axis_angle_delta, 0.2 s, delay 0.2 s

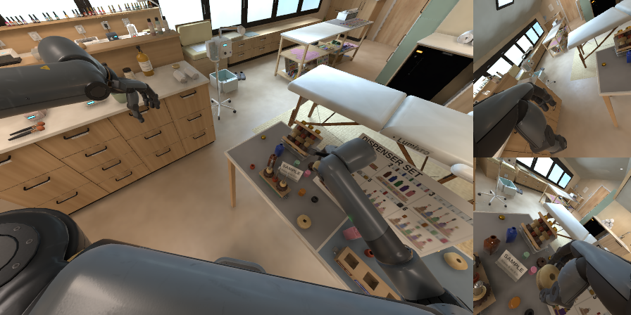R 521 -252 1071, 0 1 -100, 95 -31 0, 46, tips 17 16 124, 26 78 125, 6 79 125, -15 73 121. L 519 391 1244, 0 0 -100, -100 8 0, 62, tips 16 -7 124, 27 -86 125, 6 -86 124, -16 -86 121. Base. Camera 123 13 1578, 60 10 -79, 17 -99 0

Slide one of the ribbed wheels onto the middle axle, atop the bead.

right position: 0.9 8.4 1.8; rotation: 0.02 -0.10 0.99 3.6; gripper: 3.1; thumb: 0.1 1.4 -0.2; index: -0.1 -0.8 -0.1; middle: 0.0 -0.6 -0.1; ring: 0.0 0.0 0.0
left position: 0.0 0.0 0.0; gripper: 6.3; thumb: 0.0 0.0 0.0; index: 0.0 0.0 0.0; middle: 0.0 -0.1 0.0; ring: 0.0 0.0 0.0
base: 0.0 0.0 0.0
